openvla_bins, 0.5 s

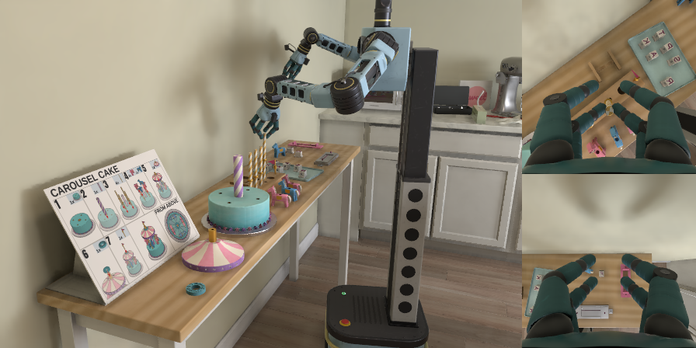R 137 -486 2404, -46 77 44, 39 -27 88, 34, tips 19 -25 131, 19 25 131, -19 25 131, -19 -25 131. L 5 -158 1861, -24 71 67, 87 -15 46, 27, tips 19 22 131, 19 -21 131, -19 -11 130, -19 12 130. Base. Camera 1483, 0 -96 -29

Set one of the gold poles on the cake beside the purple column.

128 128 128 128 128 128 79 128 128 128 128 128 128 128 128 128 128 128 128 69 113 78 127 61 107 63 128 128 128 128 128 128 128 128 128 128 128 128 128 128 128
